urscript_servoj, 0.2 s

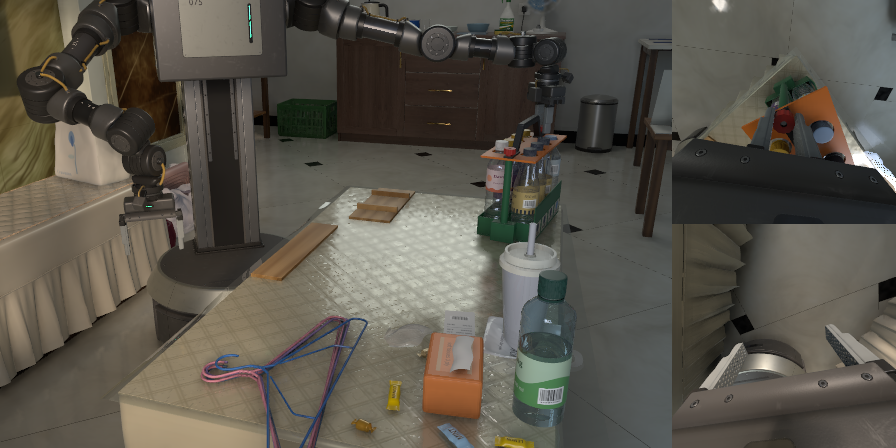R joints 59 31 -88 88 -74 -25 143, 474 -231 41, 0 0 -100, 0 -100 0, 110. L joints 51 58 35 22 -27 -92 54, 392 849 235, 0 0 -100, 100 3 0, 26. Torso joints 535. Base. Camera 1910 -207 584, -90 27 -34, 29 96 -1
servoj([1.0379, 0.5415, -1.5276, 1.5319, -1.2998, -0.4397, 2.4900]) # right
rq_move(0) # right
servoj([0.8907, 1.0129, 0.6142, 0.3765, -0.4661, -1.6091, 0.9413]) # left
rq_move(194) # left
set_torso([0.535])
set_base([0.000, 0.000, 0.0000])

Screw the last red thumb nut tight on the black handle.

servoj([1.0376, 0.5416, -1.5277, 1.5306, -1.2988, -0.4393, 2.4884]) # right
servoj([0.8837, 1.0086, 0.6230, 0.3863, -0.4782, -1.6146, 0.9536]) # left
rq_move(164) # left
